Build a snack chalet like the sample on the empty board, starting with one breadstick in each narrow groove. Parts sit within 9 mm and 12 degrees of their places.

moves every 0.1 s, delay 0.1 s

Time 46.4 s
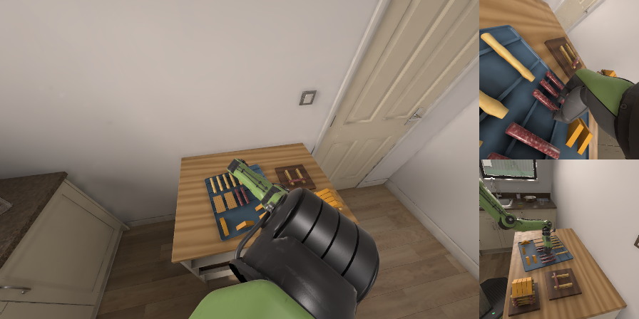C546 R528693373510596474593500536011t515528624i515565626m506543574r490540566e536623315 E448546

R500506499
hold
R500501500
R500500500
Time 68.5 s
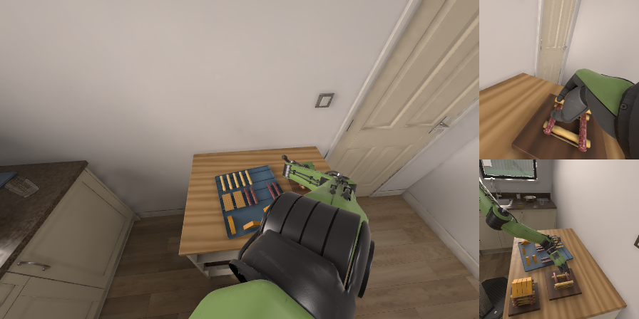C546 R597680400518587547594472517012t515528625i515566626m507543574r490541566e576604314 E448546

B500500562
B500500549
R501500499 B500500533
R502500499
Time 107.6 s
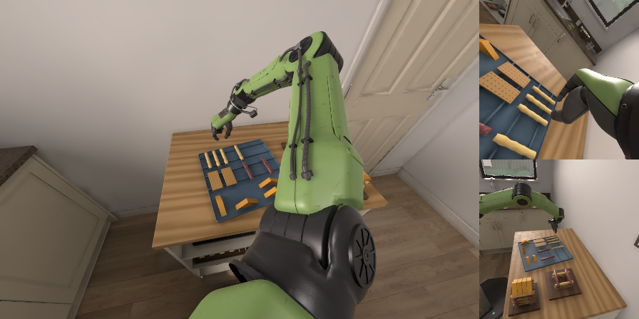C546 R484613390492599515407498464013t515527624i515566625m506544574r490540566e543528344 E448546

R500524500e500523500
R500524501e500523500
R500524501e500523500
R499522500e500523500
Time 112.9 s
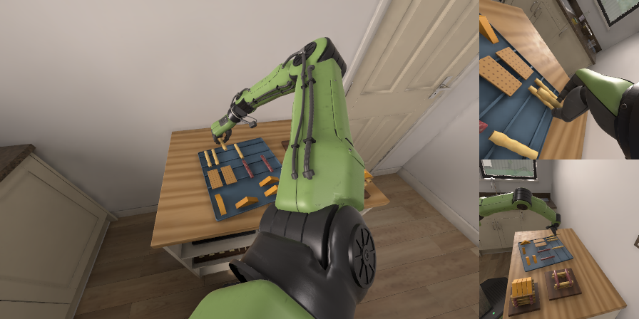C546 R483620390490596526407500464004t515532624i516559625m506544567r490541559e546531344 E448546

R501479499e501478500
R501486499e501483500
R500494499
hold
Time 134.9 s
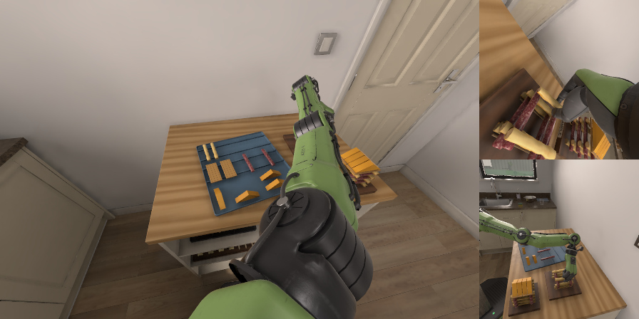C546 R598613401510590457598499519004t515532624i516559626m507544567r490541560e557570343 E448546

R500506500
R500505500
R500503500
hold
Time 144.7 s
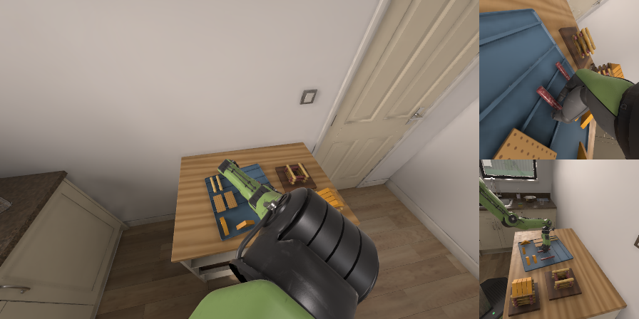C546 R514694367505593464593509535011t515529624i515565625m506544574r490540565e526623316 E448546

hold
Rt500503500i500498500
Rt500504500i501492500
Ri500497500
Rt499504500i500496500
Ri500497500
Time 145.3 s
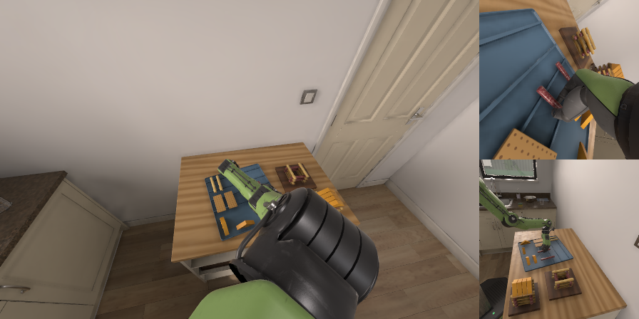C546 R514694367505593464593509535005t515532624i516561625m506544574r490540565e526623316 E448546

Rt500499500i500498500
Rt501503499i501497499m500500499
Rt501505498i501496498m500500497r500500497
Rt501507498i501495498
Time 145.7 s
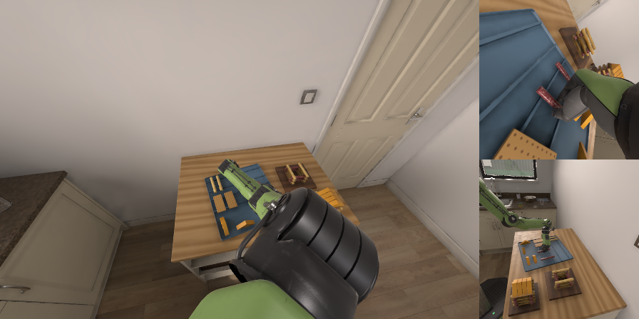C546 R514694367505593464593509535004t515532624i516559625m506544574r490540565e526623316 E448546

Rm500500497r500500497
Rm500500497r500500497
Rm500500497
Rm500500497r500501498
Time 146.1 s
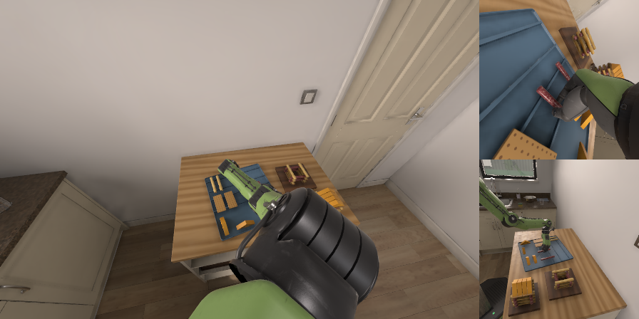C546 R514694367505593464593509535003t515534624i516559625m506544570r490540561e526623316 E448546

R500498500
R501490501500500499500
R503481503501499498500m500500498r499501499
R512477508507496498500
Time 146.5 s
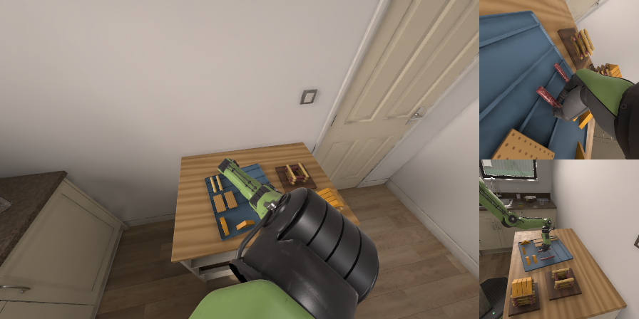C546 R514692368506593464593508536003t515534624i516559625m506544567r490541560e527623316 E448546

R520478512512494499500
R524482513515492499500
R522486512515490501500
R520490511515489501500
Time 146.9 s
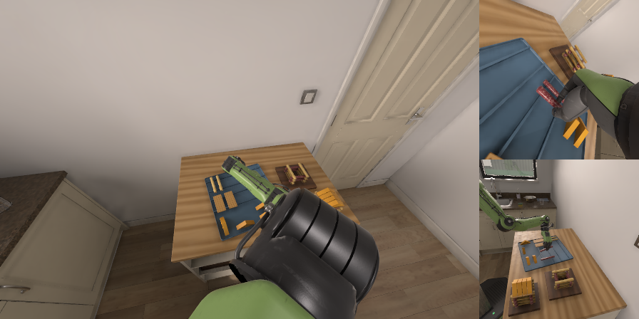C546 R522683373510598481589500545003t515534624i516559625m506544566r489542559e539623314 E448546

R518492510514488502500
R517492510513487502500
R516492509512486502500
R517492510512486502500
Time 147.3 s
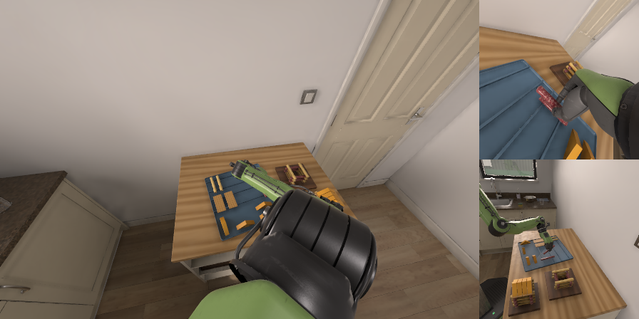C546 R530680378509600502580492559003t515534624i516559625m506544566r489542559e556621310 E448546

R518493510511485502500
R519493511510484501500
R520492512509484501500
R521491514507483500500
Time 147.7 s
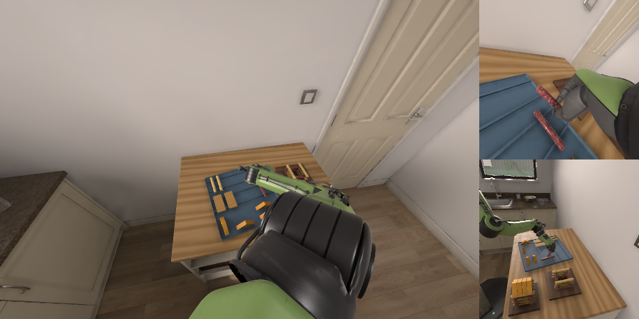C546 R537677383504598519566483574003t515534624i516559625m506544566r489542559e571612309 E448546

R522491515506482499500
R523491515504482498500
R524490516502482497500
R524489517500482496500
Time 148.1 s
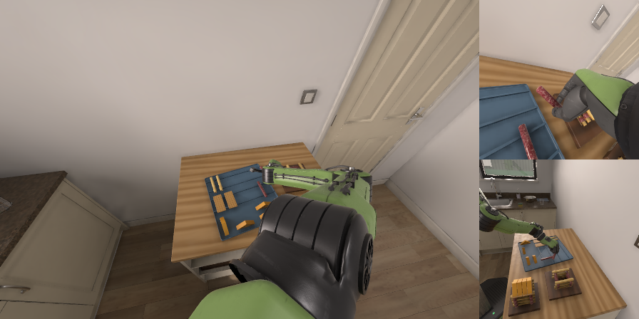C546 R547673390500596526545477586003t515534624i516559625m506544566r489542559e583596313 E448546

R524489518499483495500
R524489518497484493500
R523489517495485491500
R521490516494486490500
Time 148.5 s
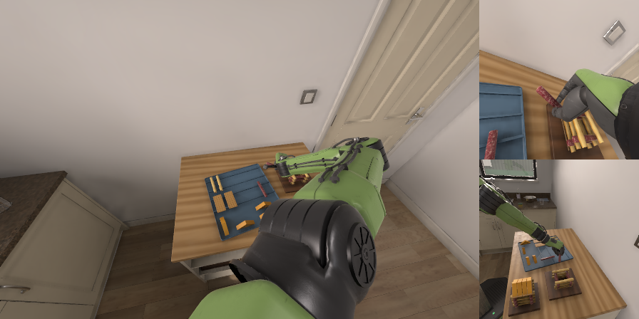C546 R557669397502597524520476595003t515534624i516559625m506544566r489542559e585577322 E448546

R518492515494487488500
R515493513495489486500
R512495510497491486500
R506497506499494491500
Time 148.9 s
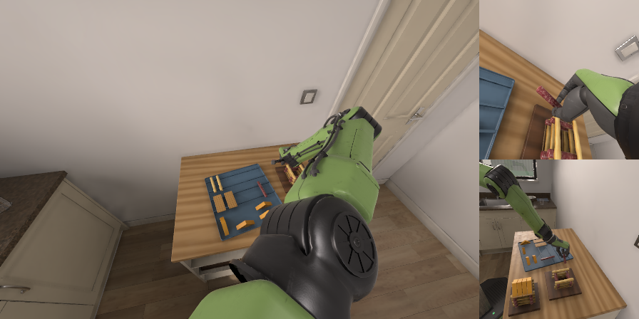C546 R564665403515597518499482598003t515534624i516559625m506544566r489542559e577562333 E448546

R503499502
hold
hold
hold
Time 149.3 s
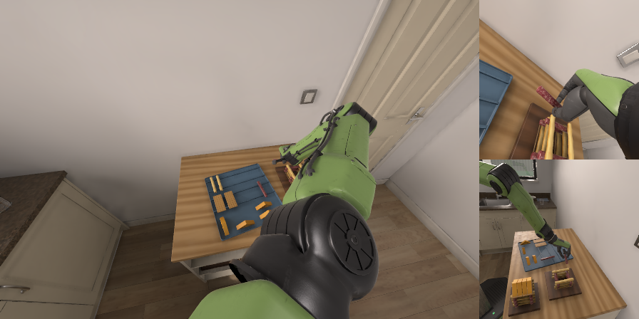C546 R566665404520596518495483598003t515534624i516559625m506544566r489542559e574560335 E448546

hold
R505502496499499497500
R512504493499498494500
R516506490498497493500
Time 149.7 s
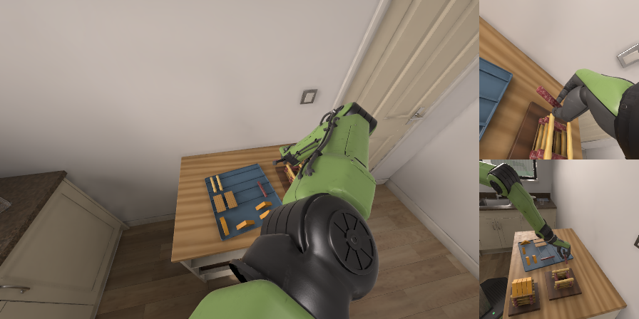C546 R568665403522596518493483598003t515534624i516559625m506544566r489542559e574560335 E448546

R517506490498497493500
R516506490497498494500
R516506490497498495500
R516507490497498495500
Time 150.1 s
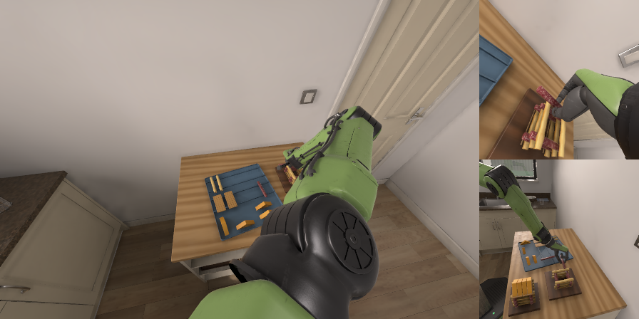C546 R574668399530594515488488599003t515534624i516559625m506544566r489542559e576562333 E448546

R517507490498499495500
R517507490498499495500t502505499
R516507490497498496500e507505494
R516507490497498496500
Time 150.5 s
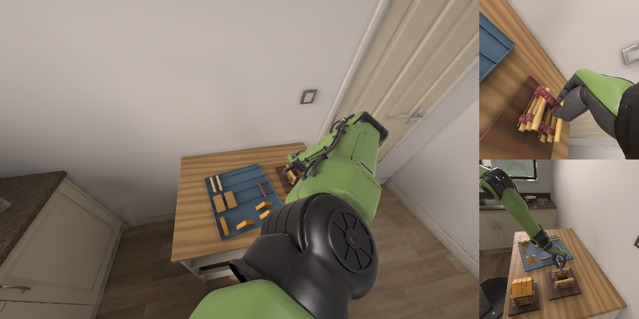C546 R582671395536592513485492599003t516534624i516559625m506544566r489542559e580564331 E448546

R516506490497498496500
R516506491497499498500
R514507492
R509508495498500502500
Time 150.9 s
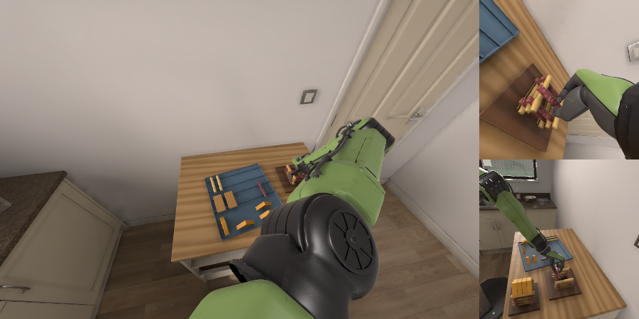C546 R589674391540591510483497598003t517534624i516559625m506544566r489542559e583566327 E448546

R505508498498499504500
R502506500499499505500
R500505500499499504500
hold
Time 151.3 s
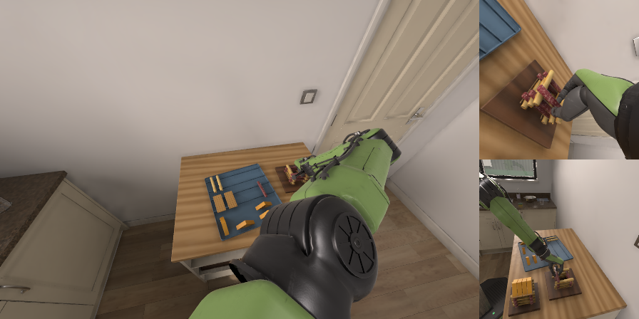C546 R590677390535593508482498598003t517534624i516559625m506544566r489542559e587571323 E448546

R500501500
hold
Rt499505499
Rt499504499i500496499
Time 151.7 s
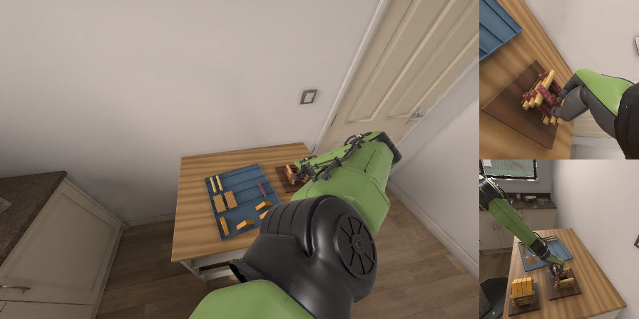C546 R590678390534594508481498598003t517534624i516559625m506544566r489542559e588572322 E448546

Rt500501500i500499500
Rt501499500i500501500
Rt501498500i500502500
Rt501497500i500502500
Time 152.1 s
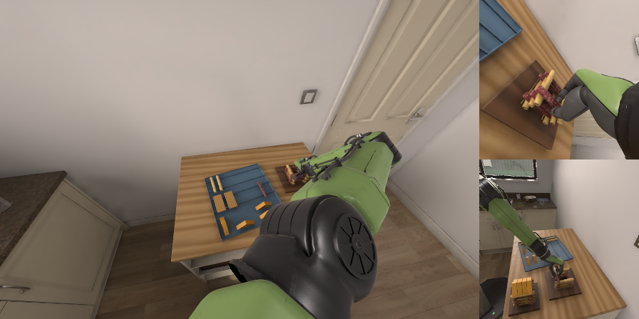C546 R590678390534594508482498598005t516532624i516560625m506544566r489542559e588572322 E448546

Ri500502500
Rt500498500i500502500m500500502r500499503
Rt499499500m500498504r500499505
Ri499502500m500498504r500499505
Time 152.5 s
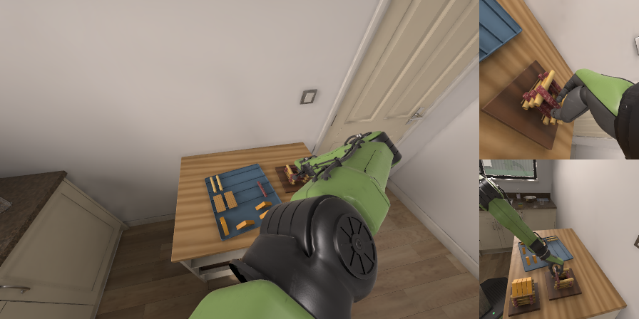C546 R590678390534594508482498598009t517530624i516563625m506544567r490541561e588572322 E448546

Rm500499504r500500504
Rt499499500
Rm500500502
Rm500501502
R499499500500500499500
R498494499501498493500
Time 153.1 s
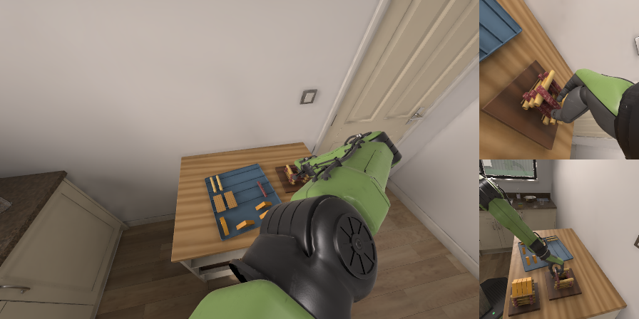C546 R590678390534594508482498598010t515529624i515565625m507542572r489541566e588572322 E448546

R496489498502496486500m500501501
R493486498504498483500
R491485497507501485500
R488486495510506491500
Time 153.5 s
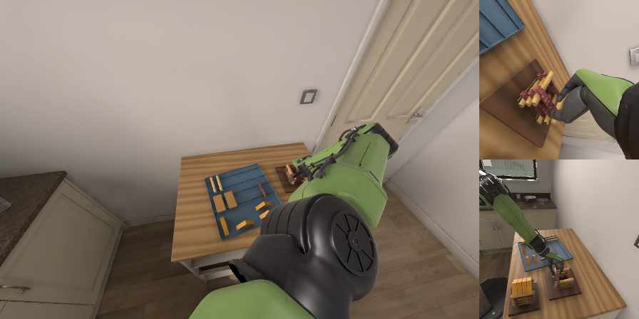C546 R589674390547587513478498598010t515529624i515565625m507543574r489541566e585568326 E448546

R485488494512510497500
R483493494511513502500
R483497495510514506500
R482500495509515508500
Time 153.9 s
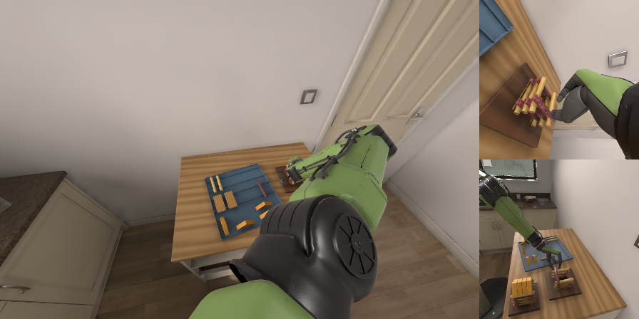C546 R584669388555581519490484598010t515529624i515565625m507543574r489541566e586571324 E448546

R481502496508515509500
R480504496507515509500
R480504496506515508500
R480506495505516508500
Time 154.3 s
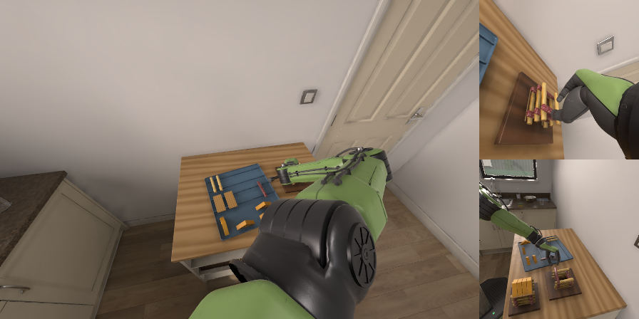C546 R576670387549586517514473595010t515529624i515565625m507543574r489541566e588583317 E448546

R480507495504516508500
R479508495503517507500
R479508496501517506500
R479508496500517506500
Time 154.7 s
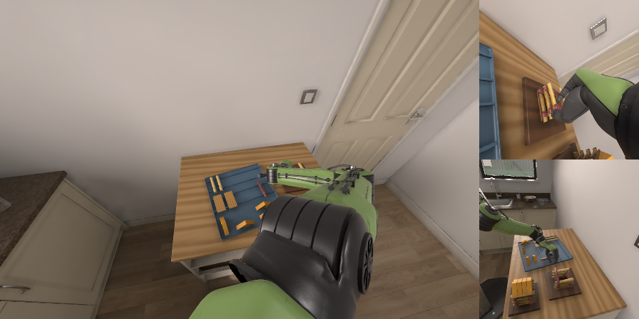C546 R567673384542590511539471588010t515529624i515565625m507543574r489541566e583597313 E448546

R480507496499518505500
R480507496498518504500
R480508496497518504500
R481508496496518503500
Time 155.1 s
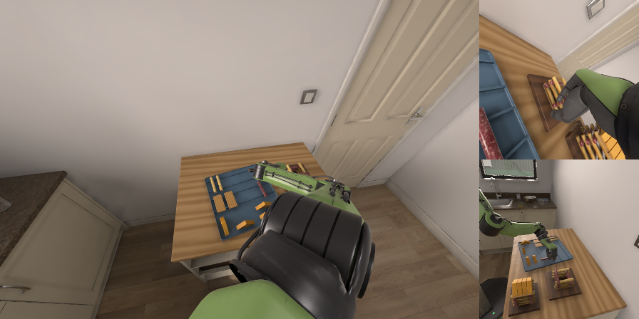C546 R558676382537593500562476575010t515529624i515565625m507543574r489541566e572610312 E448546

R481508496495517503500
R480508497494517503500
R479508496493517503500
R476509496492517503500
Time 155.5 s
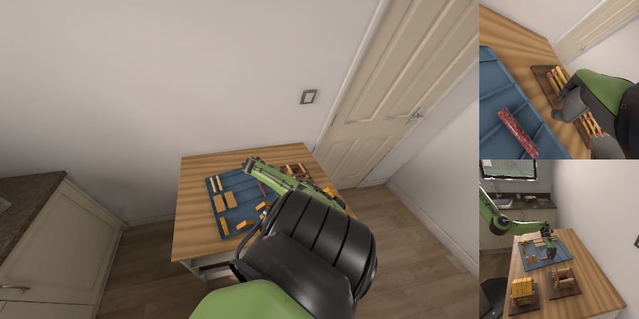C546 R550680380530594484580484558010t515529624i515565625m507543574r489541566e557617315 E448546

R475510495492515504500
R476510495493513504500
R480508495494510503500
R488504497
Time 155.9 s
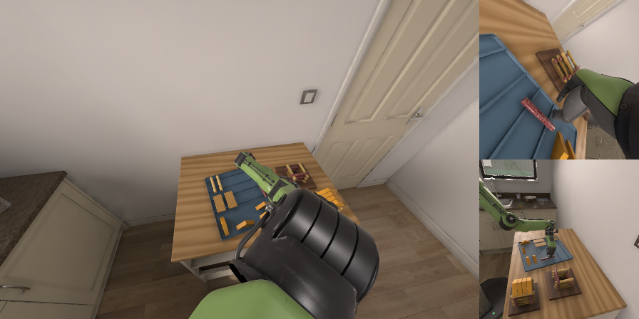C546 R539684378520593468591494541010t515529624i515565625m507543574r489541566e541619320 E448546

hold
hold
hold
R500500500500500500500
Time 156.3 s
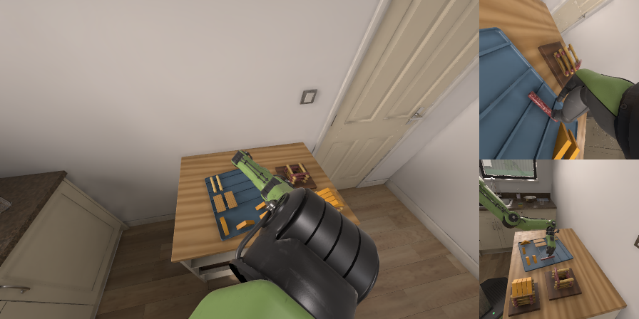C546 R536685377517592465593497537010t515529624i515565625m507543574r489541566e536618321 E448546

R500501500
R500505498500501500500
R501510497
R501514497501501501500
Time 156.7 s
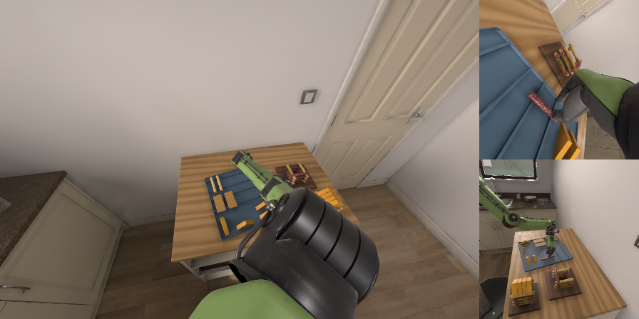C546 R536686377517592465593497536010t515529624i515565625m507543574r489541566e536618321 E448546

R501514499501501502500
R500512499501501502500
R500509500502500501500
R500508500502500501500
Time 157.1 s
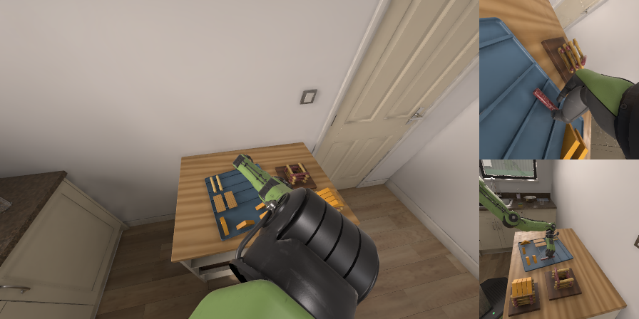C546 R537691376515593465594498535010t515529624i515565625m507543574r489541566e534619321 E448546

R501506500501500501500
R500503500
hold
hold
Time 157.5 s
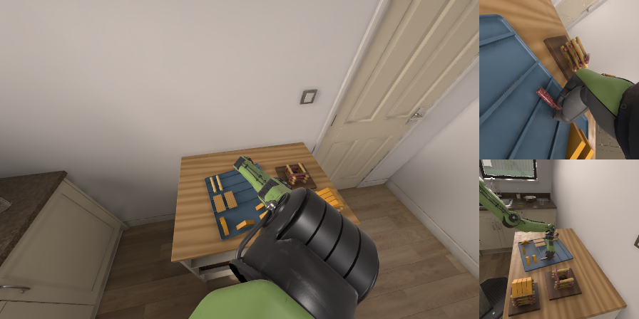C546 R537694376513593467594499535010t515529624i515565625m507543574r489541566e534619320 E448546

hold
Rt499505500i500496500
hold
Rt500505500i500496500
Rt500504500i500496500
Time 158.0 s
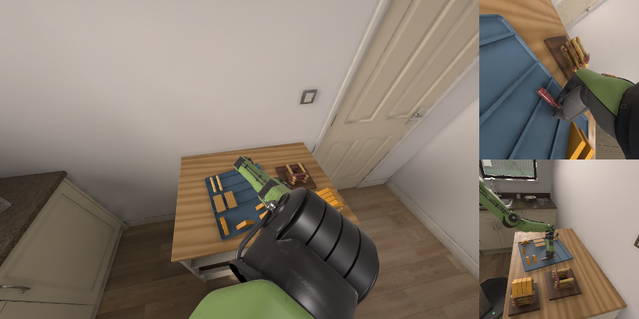C546 R537694376513593467594499535005t515533624i515562625m507544574r489541566e534619320 E448546

Rt501500500i500499500
Rt501504499i501496499m500500499r501500499
Rt501505498i501495498m500500497r500500497
Rt500507498i501494498r500500497
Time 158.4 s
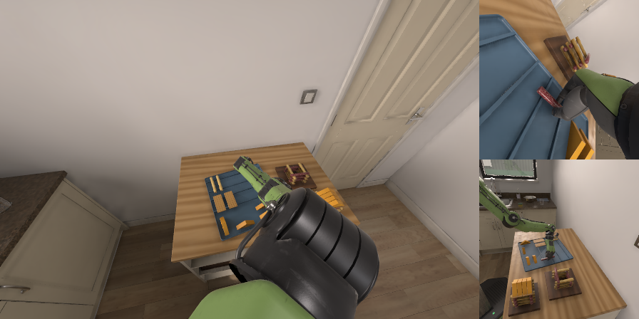C546 R537694376513593467594499535003t515534624i516560625m507544573r490541565e534619320 E448546

Rm500500497r500500497
Rt500506499m500500497r500500497
Rm500500497
R500495500499500499500m500500497r500501498
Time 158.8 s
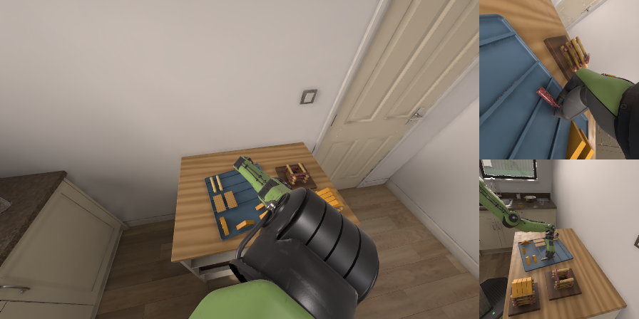C546 R537694376513593467594499535002t515534624i516560625m507544569r490541561e534619320 E448546

R500485500498500498500
R503473503498498496500
R508464506499496495500
R515464510501492495500
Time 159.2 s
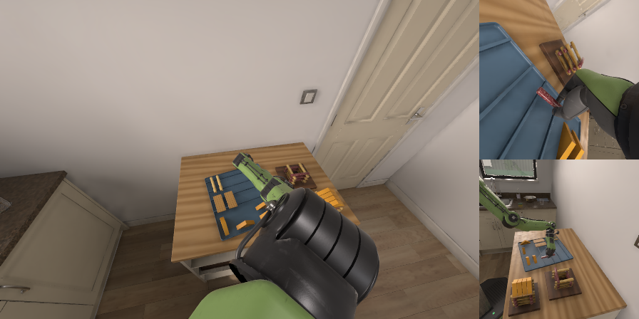C546 R538686377518592465593496537002t515534625i516560625m507544567r490542559e536619320 E448546

R521471512505488495500
R523480512507485496500
R521487511508484497500
R518491510507484497500
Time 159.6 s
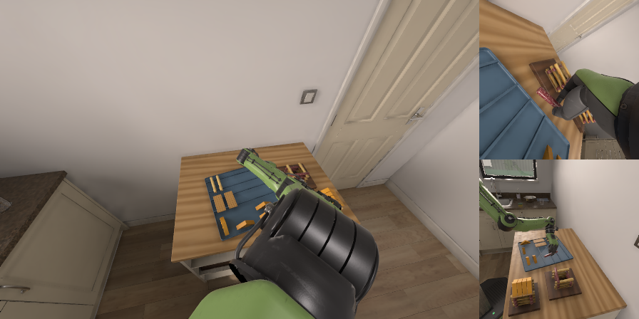C546 R546675382529593476585487552002t515534625i516560625m507544567r490542559e548616320 E448546

R517494509507484498500
R516496508506483498500
R515497507506483498500
R514497507505483498500
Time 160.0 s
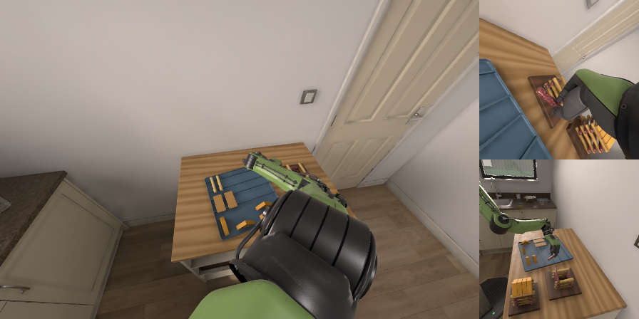C546 R554673386536593493570479569002t515534625i516560625m507544567r490542559e562613316 E448546

R514497508504483498500
R515497509503482498500
R515497509503482498500
R515497508502482498500
